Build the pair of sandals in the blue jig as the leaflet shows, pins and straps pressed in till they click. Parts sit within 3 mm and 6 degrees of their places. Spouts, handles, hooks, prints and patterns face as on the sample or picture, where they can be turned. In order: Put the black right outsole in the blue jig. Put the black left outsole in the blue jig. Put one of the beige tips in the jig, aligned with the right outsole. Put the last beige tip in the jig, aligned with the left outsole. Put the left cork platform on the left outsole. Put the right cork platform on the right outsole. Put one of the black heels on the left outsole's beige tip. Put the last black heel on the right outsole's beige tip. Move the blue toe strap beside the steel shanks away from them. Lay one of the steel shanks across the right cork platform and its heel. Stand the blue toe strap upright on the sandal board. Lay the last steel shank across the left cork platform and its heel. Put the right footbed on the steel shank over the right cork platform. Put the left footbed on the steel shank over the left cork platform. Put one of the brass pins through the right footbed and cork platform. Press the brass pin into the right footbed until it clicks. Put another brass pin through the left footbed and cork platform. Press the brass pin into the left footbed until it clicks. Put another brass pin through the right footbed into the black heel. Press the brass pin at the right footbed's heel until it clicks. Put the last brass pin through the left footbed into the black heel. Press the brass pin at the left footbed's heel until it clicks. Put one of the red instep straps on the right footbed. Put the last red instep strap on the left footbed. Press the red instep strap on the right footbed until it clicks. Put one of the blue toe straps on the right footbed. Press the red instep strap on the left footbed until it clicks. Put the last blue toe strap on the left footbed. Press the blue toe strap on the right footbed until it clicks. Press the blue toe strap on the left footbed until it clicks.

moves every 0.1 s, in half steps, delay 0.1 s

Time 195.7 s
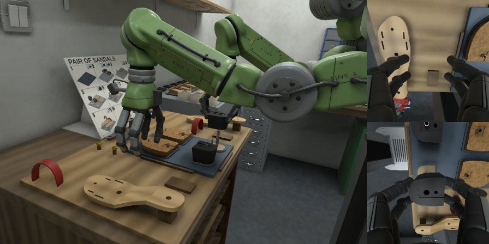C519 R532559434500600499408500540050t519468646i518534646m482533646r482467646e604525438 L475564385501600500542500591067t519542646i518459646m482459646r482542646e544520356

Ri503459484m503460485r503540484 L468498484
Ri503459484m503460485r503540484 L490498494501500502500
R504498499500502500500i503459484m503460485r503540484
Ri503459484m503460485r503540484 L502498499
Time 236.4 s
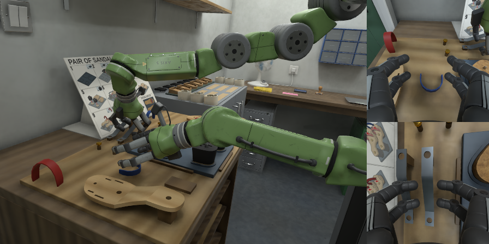C519 R460583452502590544591517461029t519477630i518523630m482523631r482477631e534508432 L470573393417542537541500591068t518542647i518458647m482458646r482542646e590541334

L507520510511500524500
L507512509507502517500
L504506505
hold
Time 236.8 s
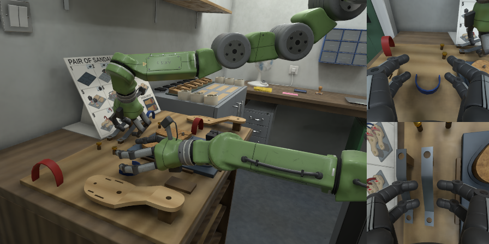C519 R460583452502590544591517461029t519477630i518523630m482523631r482477631e534508432 L471576395412526540541500591068t518542647i518458647m482458646r482542646e592544332

hold
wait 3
R503500503
hold
hold
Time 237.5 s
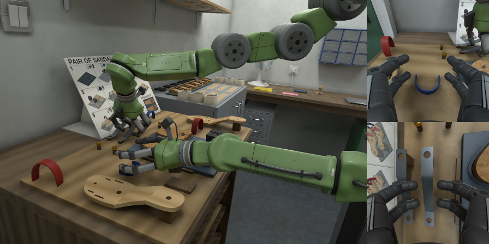C519 R460583452502590544591517461029t519477630i518523630m482523631r482477631e534508432 L471576395412526540541500591068t518542647i518458647m482458646r482542646e591544332

hold
Rt500504500i500496500m500495500r500505500 L502502501
R502500499i500495500 L502510501500498500500
Rt500504500i500495500m500495500r500505500 L502520501
Rt500503500i500495500m500495500r500505500 L501528502t500497500i500503500m500503500r500497500
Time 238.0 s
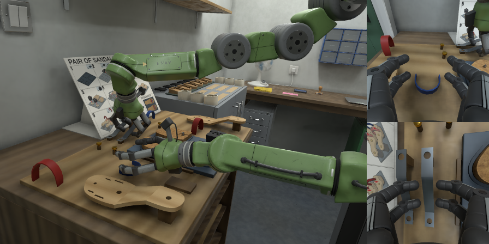C519 R460583452502590544591517461023t519481631i518519631m482519631r482481631e533508432 L471578395412526539540500591068t518542647i518458647m482458646r482542646e591545332

Rt500503500i500495500m500495500r500505500 L502524501t500495500i500505500m500505500r500495500
Rt500503500i500495500m500495500r500505500 L502516501
Rt500503500i500495500m500495500r500505500 Lt500495500i500505500m500505500r500495500
Rt500504500i500495500m500500499r500500499 Lt500495500i500505500m500505500r500495500
